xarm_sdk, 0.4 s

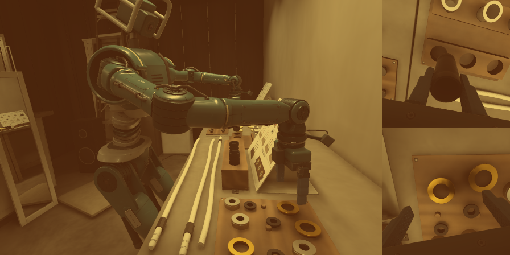R 546 -295 78, 1 1 -100, 20 -98 0, 110. L 427 445 136, 0 -1 -100, 0 -100 1, 39. Base. Camera 394 -874 388, -18 96 -23, 98 16 -7
right.set_servo_cartesian([546.2, -295.2, 78.4, -179.8, -0.4, 11.7])
right.set_gripper_position(850)
left.set_servo_cartesian([427.1, 444.5, 136.4, 179.6, -0.1, 0.3])
left.set_gripper_position(304)
base.move(0.0, 0.0, 0.0)

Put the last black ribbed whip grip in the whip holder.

right.set_servo_cartesian([546.0, -295.4, 78.2, -179.8, -0.4, 11.7])
left.set_servo_cartesian([411.5, 354.9, 163.4, 179.6, 0.0, 0.3])
left.set_gripper_position(0)
